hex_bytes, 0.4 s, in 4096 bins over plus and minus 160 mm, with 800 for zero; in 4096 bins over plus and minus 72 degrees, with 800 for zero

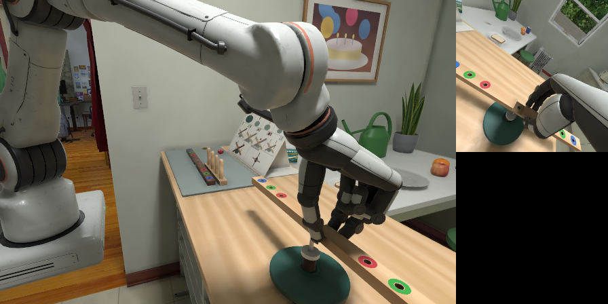R 173 237 350, 0 100 2, 94 -1 35, 23, tips 21 45 176, 33 89 178, 8 90 177, -15 61 79, -31 59 72. Base. Camera 367, 0 28 96, 100 -1 0

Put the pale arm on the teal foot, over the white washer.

7FB7F88CA7F87FE807EF4800800800800800800800800800800800800800800800800800800
